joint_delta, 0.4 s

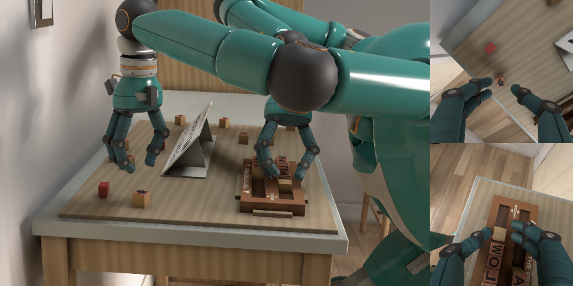R joints 138 34 -85 118 86 -53 112, 342 169 62, 7 47 -88, 98 10 14, 33, tips 0 -26 146, 12 24 147, -12 24 147. L joints 119 61 -68 79 -85 100 -95, 606 196 89, 0 0 -100, -78 -63 0, 31, tips 0 25 146, 12 -23 146, -12 -23 146. Torso joints 321. Base. Camera 559 1097 382, -9 -96 -28, -100 8 3

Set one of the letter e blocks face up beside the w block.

R389585502627213596643500t500500500i500500500m500500500 L500500500500500500500501t500500500i500500500m500500500 B500500500
